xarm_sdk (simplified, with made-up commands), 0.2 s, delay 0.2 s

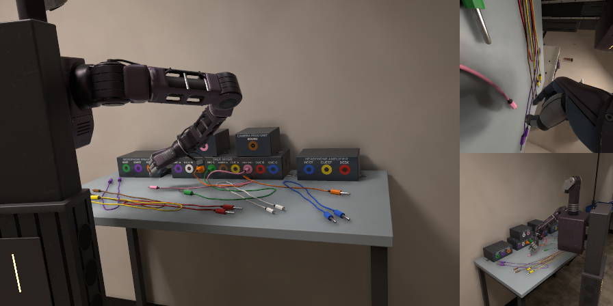R 422 -130 58, 48 61 -63, -79 62 0, 12, tips 13 22 104, 13 57 106, 5 36 62, -8 34 56, -18 33 50. Base. Camera -843 -547 363, 97 12 -19, 10 -99 -8
arm.set_servo_cartesian([421.9, -130.4, 58.0, 179.9, 51.1, -128.1])
arm.set_gripper_position(129)
arm.move_thumb(12.6, 21.8, 104.4)
arm.move_index(12.5, 57.1, 105.6)
arm.move_middle(4.8, 36.2, 61.9)
arm.move_ring(-8.3, 33.5, 55.8)
arm.move_little(-18.2, 33.1, 50.5)
base.move(0.0, 0.0, 0.0)

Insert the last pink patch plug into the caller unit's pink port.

arm.set_servo_cartesian([422.6, -128.5, 49.8, 179.8, 51.0, -126.8])
arm.move_thumb(12.7, 21.7, 104.4)
arm.move_index(12.8, 57.8, 105.1)
arm.move_middle(4.7, 36.2, 62.0)
arm.move_ring(-8.3, 33.5, 55.9)
arm.move_little(-18.1, 33.2, 50.5)
